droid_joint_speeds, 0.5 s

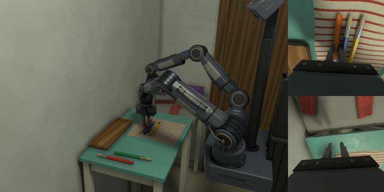R joints -4 48 -15 65 -10 66 -92, 599 -271 75, 0 0 -100, -100 0 0, 26. L joints -18 66 19 66 -39 66 -41, 545 -54 16, 0 0 -100, -100 -1 0, 16. Torso joints 474. Base. Camera 21 1272 744, 35 -87 -36, -92 -38 1

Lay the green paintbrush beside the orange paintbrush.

[0.00, 0.00, 0.00, 0.00, 0.00, 0.00, 0.00, 0.76, 0.02, -0.03, 0.06, 0.03, -0.04, 0.04, 0.04, 0.72, 0.001, 0.000, 0.000, 0.000]
